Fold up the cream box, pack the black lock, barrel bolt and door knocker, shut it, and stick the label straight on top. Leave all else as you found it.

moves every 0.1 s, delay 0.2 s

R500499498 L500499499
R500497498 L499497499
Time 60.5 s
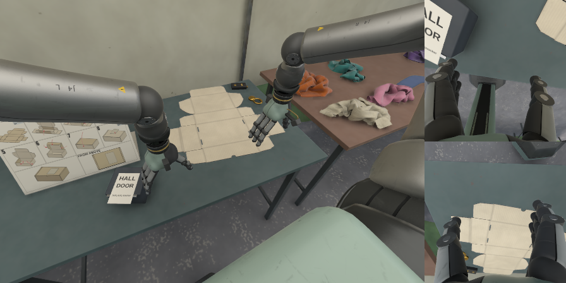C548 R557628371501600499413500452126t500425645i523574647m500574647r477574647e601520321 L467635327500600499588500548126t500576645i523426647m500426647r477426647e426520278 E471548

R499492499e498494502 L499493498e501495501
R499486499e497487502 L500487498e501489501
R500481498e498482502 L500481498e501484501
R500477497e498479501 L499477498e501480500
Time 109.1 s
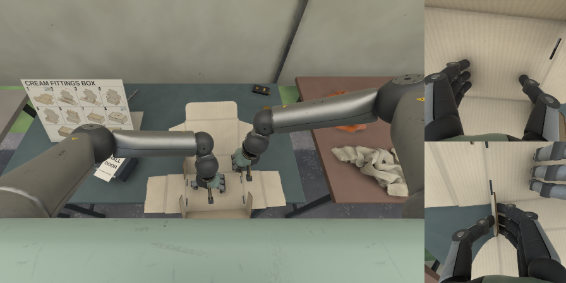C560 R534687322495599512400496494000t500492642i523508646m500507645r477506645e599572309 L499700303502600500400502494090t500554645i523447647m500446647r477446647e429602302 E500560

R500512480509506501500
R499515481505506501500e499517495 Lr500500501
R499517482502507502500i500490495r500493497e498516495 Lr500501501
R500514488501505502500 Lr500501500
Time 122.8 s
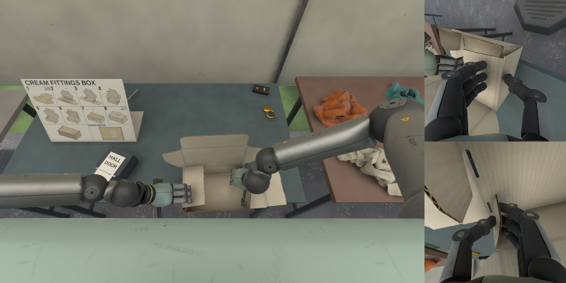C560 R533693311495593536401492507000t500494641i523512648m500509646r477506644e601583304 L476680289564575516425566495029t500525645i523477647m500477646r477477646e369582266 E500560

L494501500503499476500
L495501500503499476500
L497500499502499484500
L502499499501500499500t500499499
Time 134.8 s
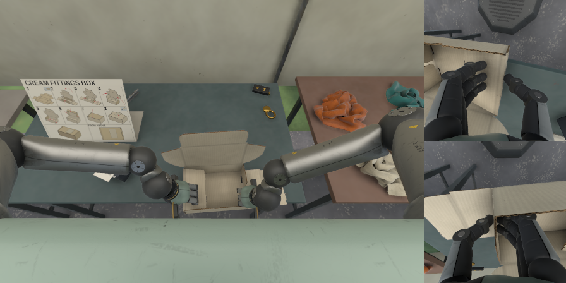C560 R538692291495597524400497492000t500491644i523507647m500506647r477505645e606585300 L479682288522597508403523494031t500525645i523476647m500477646r477477646e390589290 E500560

Rm500488494
hold
R500499499
Li500504500
hold
hold
R500499499
Lt500498500
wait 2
R500499499
hold
Li500505500
hold
R501499500
Ri500487494
hold
L499504500501500500500
R500500499 L498503499501500494500i500505499
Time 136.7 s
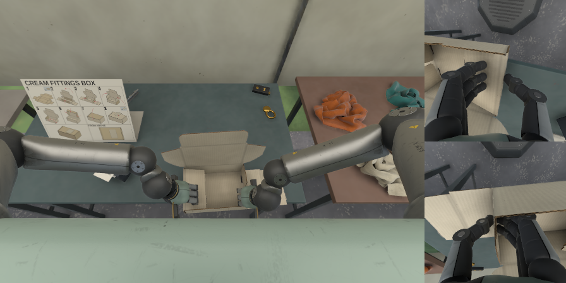C560 R538691291495597524400497492000t500491644i523507647m500506647r477505645e606585300 L479682288522597508403523494030t500525645i523476647m500477646r477477646e390589290 E500560

L497502499502499488500
R500500499 L496500498502499485500i500505499
L496498497503500485500
L498498498502500490500
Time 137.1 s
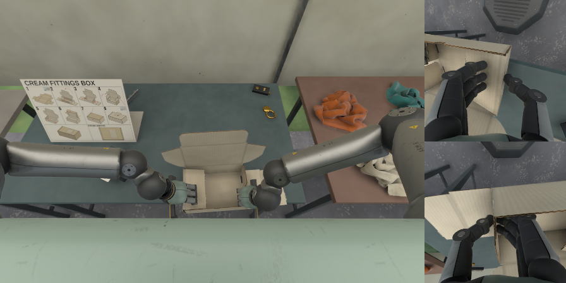C560 R538691291495597524400497492000t500491644i523506647m500506646r477505645e606585299 L478682288534594509406534494030t500524645i523477647m500477646r477477646e380587279 E500560

L501500499501500497500t500499499
Rt500516492i500489495m500489495r500495498 L503503500499500505500
Rt500518491m500488495r500494498 L504505499498500511500t500500499i500502499
Rt500519490i500488494m500487494 L504505500499500514500i500501499
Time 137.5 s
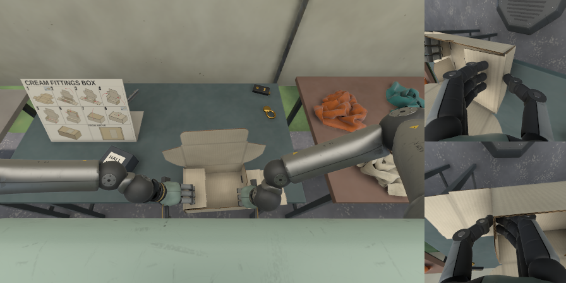C560 R538691291495597524400497492000t500491644i523506646m500505646r477505645e606585300 L478681288544589511411544495030t500524645i523479647m500477646r477477646e376586275 E500560

L504506500499500515500t500501500
L503507500499500515500i500500501e544509537
L503507501499500515500t500500501i500499501
L502504501499499510500i500498501
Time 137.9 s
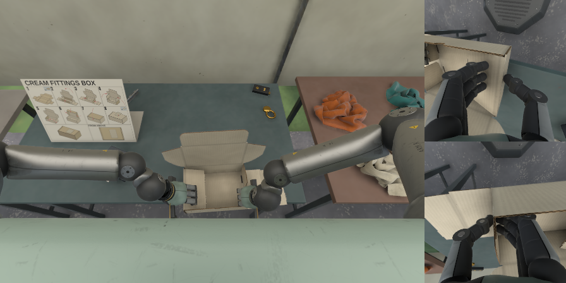C560 R538692291495597524400497492000t500491644i523506646m500506647r477505646e606585300 L479683288525597508403525494030t500524644i523480645m500477646r477477646e391590290 E500560

L500502500500499504500i500499501
R500500498 Li500499501
Li500499501
hold
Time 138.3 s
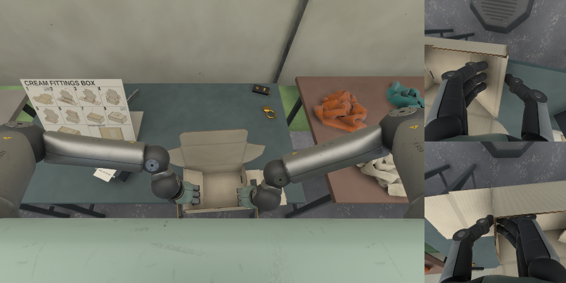C560 R538692291495597524400497493000t500491644i523507646m500506647r477505646e605585299 L479684288514599508401514494031t500525645i523478646m500477646r477477646e398591295 E500560

hold
R500501500498500500500i500487494r500493497 L501512499500500507500
R500502500496500499500t500520490m500486494 L503522499500499513500
R501503501495500499500t500520489m500486493 L504526498499499519500i500500501m500500501e566511526
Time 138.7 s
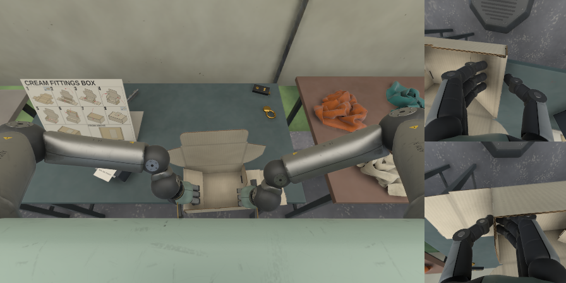C560 R538691291495597524400497492000t500491644i523506646m500506646r477505646e606585299 L479684288514599508401514494030t500525645i523477646m500477646r477477646e398591295 E500560

R501502500496500500500i500487494 L504524498497500522500e582501530
R501502499497499500500 L504518500497500525500e587497524
L502512500497499524500i500501500r500501500e580496513
L500506499498498516500r500504500e555495506
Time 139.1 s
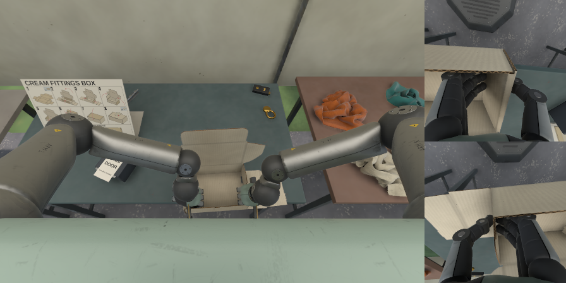C560 R538692292496598518400497493000t500491644i523506646m500505646r477505645e605584300 L480694287489599506401489494031t500525645i523476647m500476647r477477646e424595305 E500560

L498503499500498508500e528495503
L496502498500498504500r500501500
Lt500490497i500505499m500505499r500503499e508496501
L495502498500500497500t500484495i500509498m500509498r500507498e494490506
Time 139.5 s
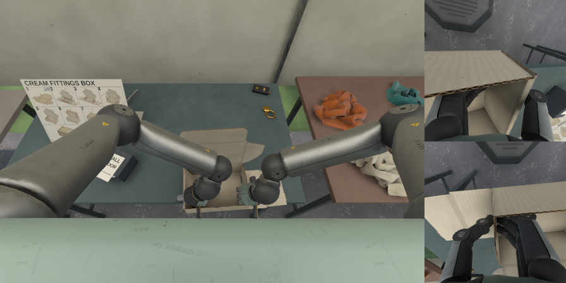C560 R537692292495598517400497493000t500491644i523506646m500505646r477505645e604584300 L479697288466594503406466493032t500526646i523477647m500477647r477478647e447593309 E500560

L494501498501500490500t500486496i500508498m500508498e473489507
L493501498501500486500t500487496i500508498m500508498e458492504
L494501498501501484500t500488496i500509498m500509498r500508498e453492501
L495500499501501484500t500489496i500510497m500510497r500509497
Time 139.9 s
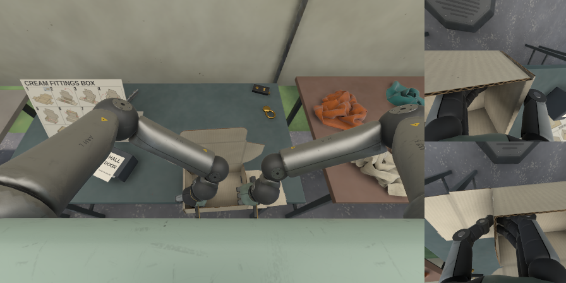C560 R537692292495598517400497493000t500491644i523506646m500505646r477505645e604584300 L478697288474596503404474492025t500521644i523478647m500478647r477479646e439589311 E500560

L496500499501501484500t500490497i500511497m500511497r500510497
L496500499501501484500t500490497i500511497r500510497
L496500498501501484500t500490497i500511497m500510497r500510497
L497500498500501484500t500489497i500511497m500510497r500510497e446498477
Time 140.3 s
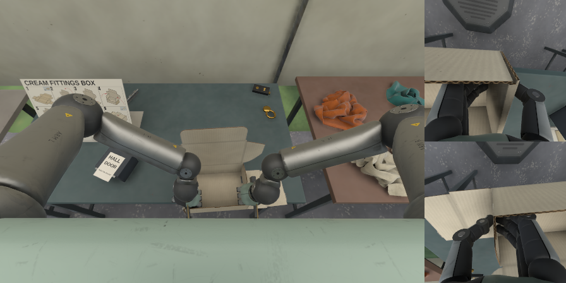C560 R538692292496598517400497492000t500491644i523506646m500505646r477505645e605583300 L478697287494600505400494493019t500517642i523480646m500481647r477481646e424586310 E500560

L497500499500501485500t500489497i500511496m500511496r500510497e448501472
L498500499501500490500
Lt500489497i500511496m500511496r500511496
Lt500490497i500511496m500511496r500511496
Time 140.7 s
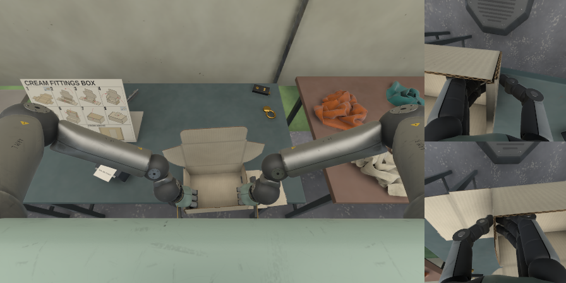C560 R538692292496598517400497492000t500491644i523506646m500505646r477505645e605584300 L477697287516599505402517495011t500513641i523484646m500484646r477485645e402585301 E500560

Lt500489497i500511496m500511496r500511496
Lt500488496r500510496
Li500509497m500509496
R500502498500501500500 L501500500r500510496
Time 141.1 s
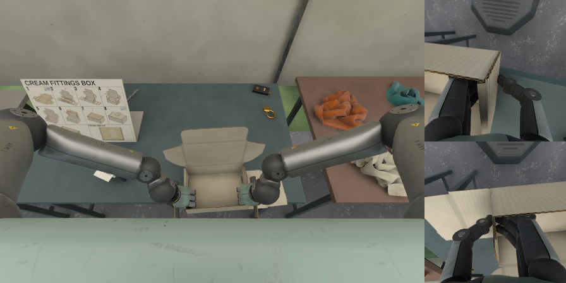C560 R538692292496598517400497492000t500491644i523506646m500505646r477506645e605584300 L477697287520598506402520495004t500511641i523489645m500489645r477489645e399585299 E500560

R499502496500503500500 L500500502500502499500
R498501493500504500500 L499500504500505499500
R497500491499505500500 L498500504500505500500
R497500491499505500500t500515492i500491495m500489495r500494498 L497500504500505499500
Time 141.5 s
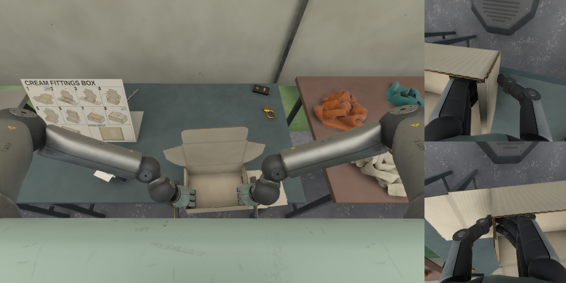C560 R538692291496598518400497494000t500491644i523505646m500505646r477506646e605584300 L477697288520598506402521496004t500510642i523489645m500489645r477489645e399585299 E500560

R498500494500503500500t500505498i500497499m500496499r500498500 L498503502500504492500e480501485
Rt500499500i500501500m500501500r500501500 L498505500500502487500e468506471
L497505499500500490500
R499499498i500501500m500501500r500501500 L498504499500500496500t500490496i500511495m500511496r500511495
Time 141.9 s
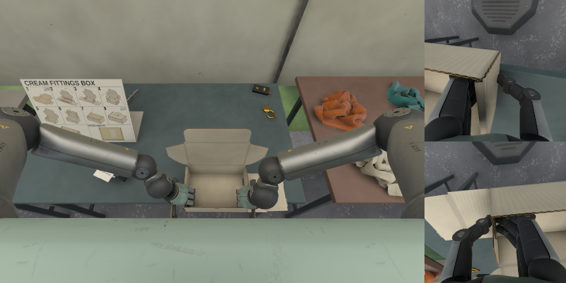C560 R537692289497598518400497500000t500489644i523505646m500506647r477506646e603586300 L476697289528596504404528503003t500510641i523488646m500489645r477489645e390584293 E500560

R500491501500500503500t500500499i500501500m500501500r500501500
R501482504501499505500t500498500i500504500m500503500r500503500
R501478504502499506500t500493500i500509500m500509500r500508500
R501478503502499506500t500489500i500512500m500512500r500511500 Lt500491498r500512495
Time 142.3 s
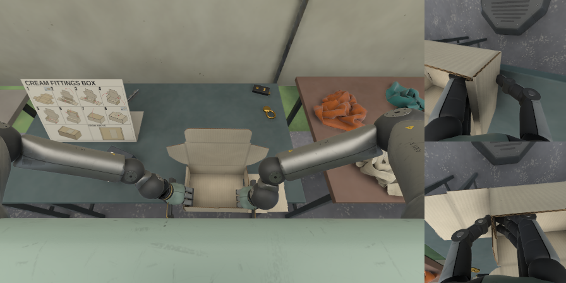C560 R537691289496598518400496500001t500488645i523507646m500507647r477508646e605585300 L476698290534594504406534504003t500509641i523488646m500488645r477488645e389585291 E500560

R501478503502499506500t500488500i500513500m500513500r500512500e522482492
R497479504501498507500t500499500i500502500m500502500r500501501
R482485513500497512500t500499500i500501500m500501500r500501501
R467491523499497518500i500501500m500501500r500501500
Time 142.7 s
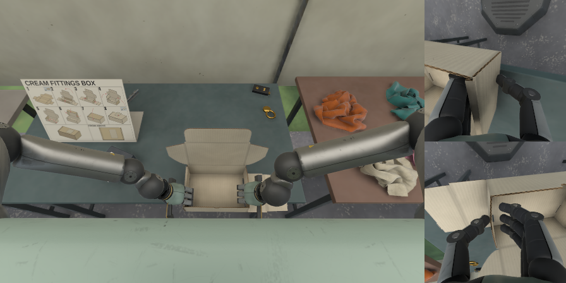C560 R537680291485597520401485498024t500478645i523519646m500519647r477519646e616576295 L476698290534594504406534503003t500509641i523488646m500488646r477488645e388585291 E500560

R460494528499496521500m500502500r500502500
R458494529499496521500e501504497
R456496526499496519500e491508505
R453498520499497516500e483513510 Lt500492498i500512495m500512495r500513494
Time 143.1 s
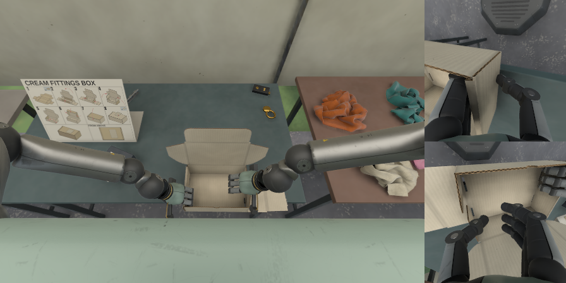C560 R525676299464591518407464494023t500478645i523519646m500520647r477519646e620576292 L476698290534594504406534503003t500509641i523488646m500488646r477488645e388585291 E500560

R450501511500498509500e471517517
R447503504e459518523
R447505500500500501500e455518522
R452505500e458516518
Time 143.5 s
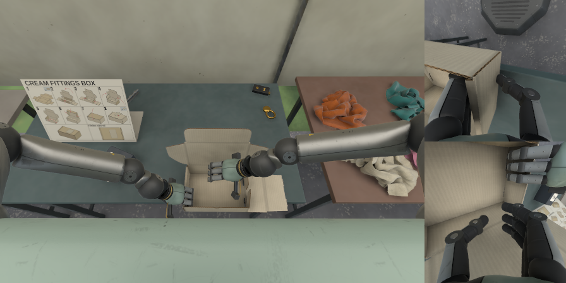C560 R504675308444581515417445491024t500478645i523520646m500520647r477520647e612581296 L476698290534594504406534503003t500509642i523488646m500488646r477488645e388585291 E500560

R465507499e467513511
R479508499
R490505499
hold
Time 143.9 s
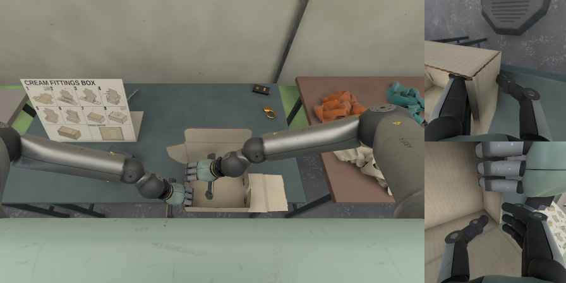C560 R485678308443581515418444491024t500478645i523520646m500520647r477520647e595588304 L476697290534594504406534504003t500509642i523488646m500488646r477488645e389585291 E500560

Lt500493498i500513494m500513494r500514493
hold
hold
hold
hold
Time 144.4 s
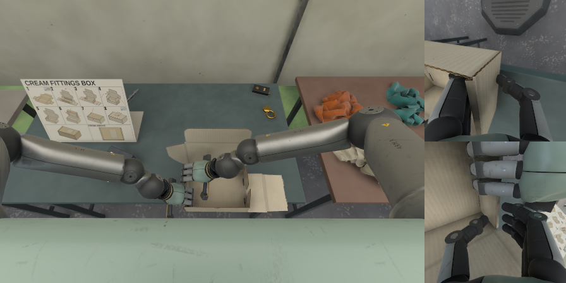C560 R482680309443581515418444491024t500478645i523520646m500520647r477520647e592590304 L476698290534594504406534504003t500509642i523488646m500488646r477488645e389585291 E500560

R501500500
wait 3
R502502499 Lt500496500i500511495m500511495r500512495
R504504499 Lt500498500i500510496m500510495r500510495
R505505499 Lt500499501i500508497m500509496
R505505499 Li500507497m500507497r500509496
R505505499 L499504499t500499501i500506497r500508497
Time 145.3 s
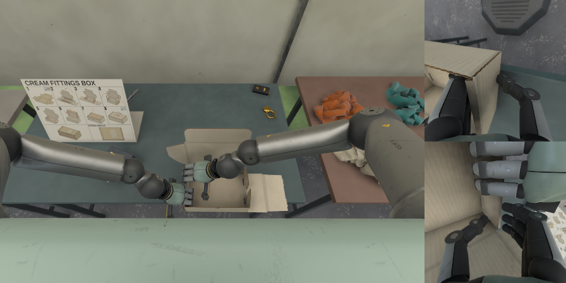C560 R483681308443581515418444491024t500478645i523520646m500520647r477520647e593590304 L476698290534594504406534504004t500510642i523488646m500488645r477488645e389585291 E500560

R505506499i500499500 Lt500500501m500506497r500507497
R505508499i500497500
R506509499i500495500 Li500504498m500504498r500505498
R506509499i500492499 Li500501499m500502499r500502499
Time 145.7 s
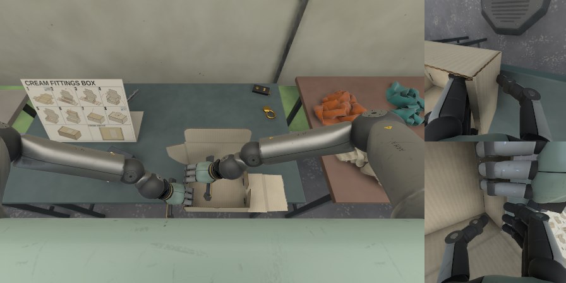C560 R484683309442580515418443491024t500478645i523525647m500520647r477520647e595591303 L476698290534594504406534504004t500510642i523488646m500488645r477488645e389585291 E500560

R505510499i500489499 Lt500501500i500500501m500500501r500499500
R505511499i500485498 Li500499500m500499500
R505512499i500483498
R505512498i500479497 Lt500502500i500499499m500499499r500500499
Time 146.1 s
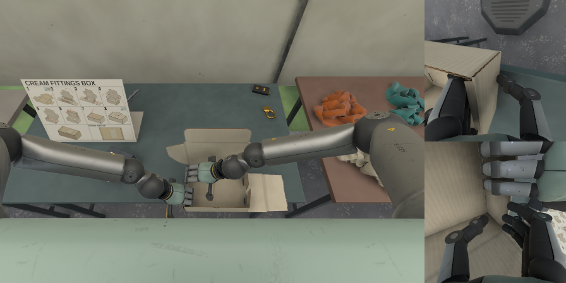C560 R486683309441580514419442491024t500478645i523531648m500520647r477520647e597591302 L476698290534594504406534504006t500510642i523486646m500486646r477486646e389585292 E500560

R506513498i500476496 Lt500504501i500498500m500498500r500498500
R506514498i500473494 Li500498500m500498500r500498500
R506515498i500470493 Lt500503500r500498500
R506515498i500467492 Lt500501500r500499500
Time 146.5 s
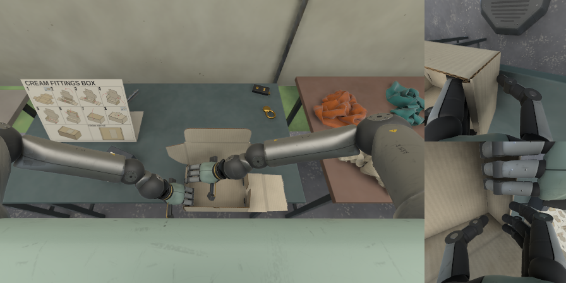C560 R486684309440579514420441492024t500478645i523534649m500520647r477520647e597591301 L476699290534594504406534503010t500512642i523484646m500485646r477485645e389585292 E500560

R505514498i500464491
R502510498i500461489
R498505498i500458488 Lr500501500
R496502498i500458486e487498508
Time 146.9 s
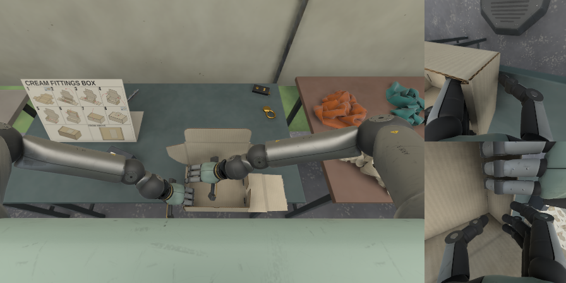C560 R487684309439578514421440492024t500478645i523535649m500520647r477520647e598592301 L476699290534594504406534503013t500514642i523483646m500483646r477484645e389585292 E500560

R496500499i500460485
R497499499i500464485
R499497499i500468485 Li500501500
R509493498i500474487 Lm500501500
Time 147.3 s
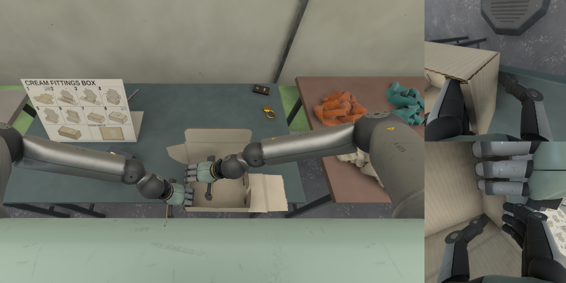C560 R484682309441579514420441492024t500478645i523520647m500520647r477520647e596590302 L476699290534594504406534503013t500514642i523483646m500483646r477484646e389585291 E500560

R520489497t500499500i500484491m500501500r500502500
R527486495500500498500t500495500i500517507m500505500r500505500
R535490492499500498500t500494500i500525511m500506500r500506500e528483493
R542492491499500498500i500523509
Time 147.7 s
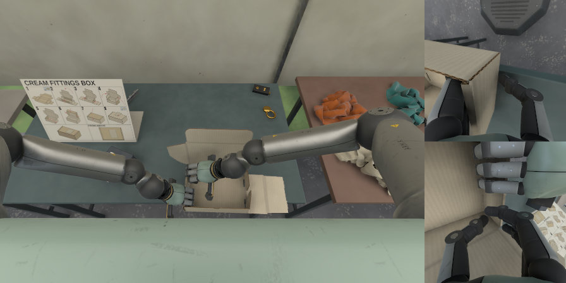C560 R487678308443581515418444491024t500478645i523492635m500520647r477520647e598588302 L476699289534594504406534503013t500514642i523483646m500483646r477484646e389585291 E500560

R544493490499500497500i500520505
R538495491498500497500
R529497492
R516498495499500499500 Li500499500m500499500r500499500
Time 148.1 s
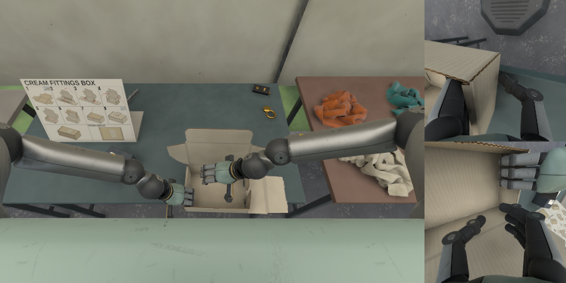C560 R504674305446583514416447492035t500473645i523518646m500526647r477525647e612581297 L476698289534594504406534503013t500514642i523484646m500484646r477484646e389585291 E500560

Lt500503501
Lt500504502i500498501m500498501r500498501
Lt500505502r500498501
Lt500504502
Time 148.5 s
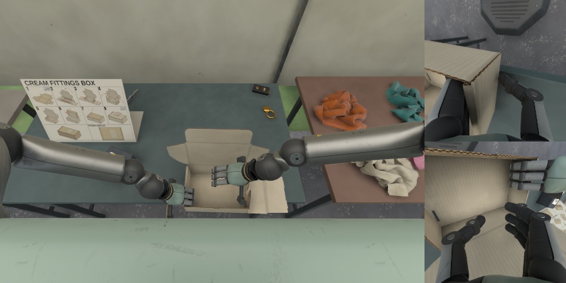C560 R512673303447584512415448494036t500472645i523526647m500526647r477526647e618578293 L476698290534594504406534503014t500515642i523483646m500483646r477484646e389585291 E500560

Li500499500m500499500
Lt500504502
L499501498
Lt500504502
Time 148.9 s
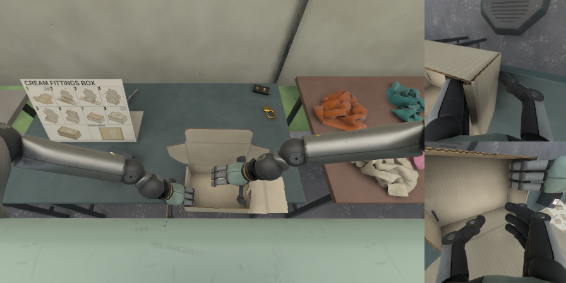C560 R512673303448584512415448494036t500472645i523526647m500526647r477526647e618578293 L476698290534594504406534503018t500518644i523482647m500482647r477482646e389585291 E500560

Lt500505502
hold
Lt500506502
R489501502501500501500t500503500i500496500m500496500r500496500 L500501498t500507502
R468504506502501502500t500505500i500495500m500495500r500495500e473510518 L501500498500501500500
R453506509502501502500i500495500m500495500r500495500 L501500499t500507502
R450507510502501503500t500501500i500499500m500499500r500499500 L501501500500501500500
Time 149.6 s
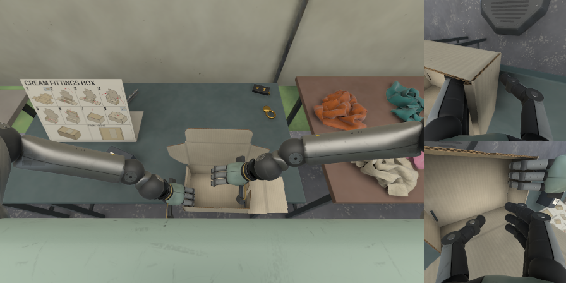C560 R510674303447584512415447493035t500473645i523525647m500526647r477525647e616579294 L476698290534594504406534503019t500518644i523481646m500481646r477482646e388585291 E500560

R456507508t500504499i500498499m500497499r500498499 L501501500500501500500
R467507505501500502500t500501500i500499500m500498500r500499500
R480508502501500501500t500501500i500499500m500499500r500499500
R491508500t500504499i500497500m500498500r500498500
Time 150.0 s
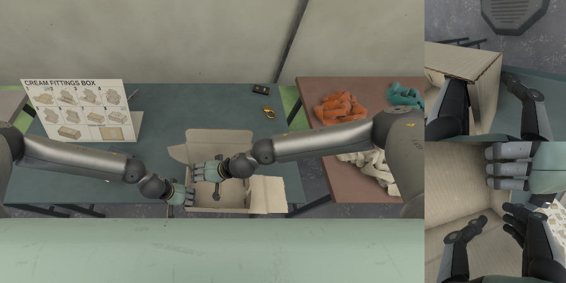C560 R490677308444582515417445493027t500477645i523521647m500521647r477521647e601586302 L477698289534594503406534505021t500520645i523481646m500481646r477482646e390585292 E500560

R498508499t500508498i500496499m500496499r500496499 Lt500505501
R502508500t500500501i500500501m500499500r500499500e499501500
R504506499t500498501i500502500m500501500r500501500
R504504499 Lt500504501
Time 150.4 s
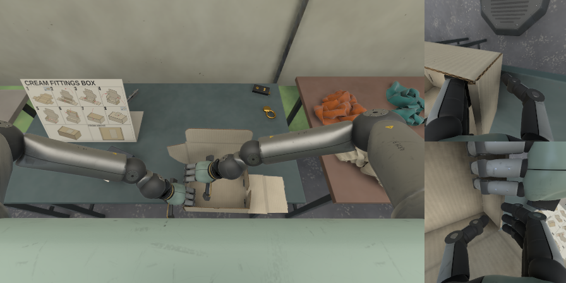C560 R484682309444581516417444493019t500482644i523518646m500518646r477518646e594590303 L477698289534594503406534505022t500521645i523481646m500481646r477482646e390585292 E500560

R504505499
R504505499
R505505499
R505505499 Lt500503501
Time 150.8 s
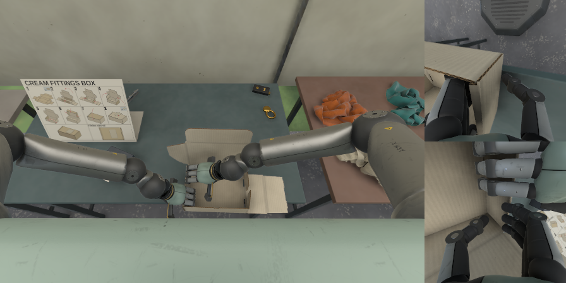C560 R485684309444581516417444493023t500479645i523520646m500519646r477520646e595591302 L477698289534594503406534505022t500521645i523481646m500481646r477482646e390585292 E500560

R505505499
R505505499
R504503500
R502501499
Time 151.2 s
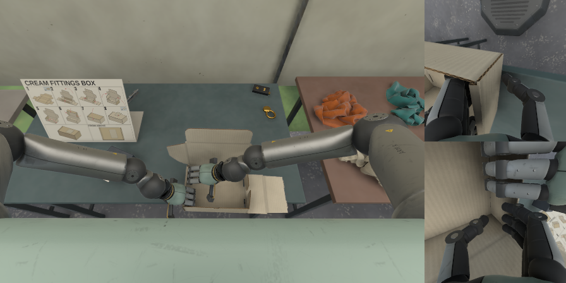C560 R487686308444581516417444493023t500479645i523520646m500520646r477520646e596592301 L477698289534594503406534505022t500521645i523481646m500481646r477482646e390585292 E500560

Lt500502501
hold
hold
R498490500499500500500
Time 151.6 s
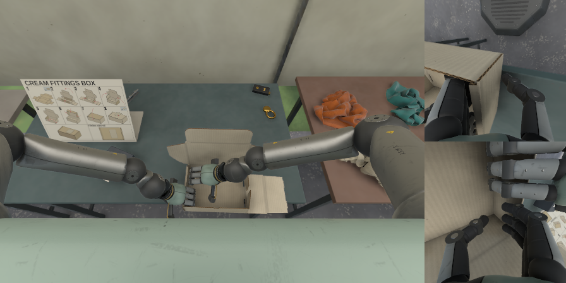C560 R488687308444581516417444493023t500479645i523520646m500520646r477520646e597592300 L477698289534594503406534505022t500521645i523481646m500481646r477482646e390585292 E500560

R496481500497500500500
R491481501
R487487500499500500500e489494509
R487494499
